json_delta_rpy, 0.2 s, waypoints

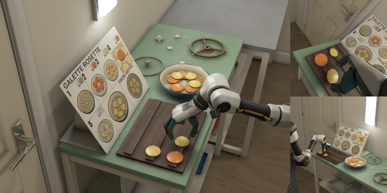R 492 -270 59, -1 0 -100, 100 -6 -1, 59, tips 15 10 125, 24 84 125, 7 84 125, -10 41 66, -21 39 59. Base. Camera 694 721 1033, -6 -78 -63, -100 7 0

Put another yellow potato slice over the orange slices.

{"arm": {"position": {"x": 0.3, "y": -0.1, "z": -0.3}, "rotation": {"roll": 0.0, "pitch": 0.0, "yaw": 0.1}, "thumb": {"thumb_x": 0.3, "thumb_y": 0.2, "thumb_z": 0.0}, "index": {"index_x": 0.0, "index_y": 0.2, "index_z": 0.0}, "middle": {"middle_x": 0.0, "middle_y": 0.2, "middle_z": 0.0}, "ring": {"ring_x": 0.0, "ring_y": 0.0, "ring_z": 0.1}, "little": {"little_x": 0.2, "little_y": 0.0, "little_z": 0.0}}, "base": {"forward": -0.1, "left": -0.1, "turn_left": 0.0}}
